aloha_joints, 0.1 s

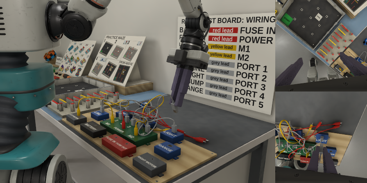R joints 23 142 -79 115 136 -60 7, 60 -532 132, -21 25 -95, -76 -65 0, 13. L joints 121 1 -95 69 -59 97 -111, 439 -43 330, 0 0 -100, 0 -100 0, 128. Torso joints 337. Base. Camera -709 -447 364, 97 4 -25, 4 -100 0
[2.120, 0.020, -1.653, 1.208, -1.032, 1.699, -1.939, 1.00, 0.399, 2.470, -1.376, 2.012, 2.367, -1.049, 0.115, 0.10, 0.337, 0.000, 0.000, 0.000]

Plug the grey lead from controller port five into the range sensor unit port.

[2.120, 0.019, -1.653, 1.206, -1.032, 1.700, -1.940, 1.00, 0.372, 2.410, -1.407, 1.953, 2.383, -1.160, 0.077, 0.00, 0.337, 0.000, 0.000, 0.000]
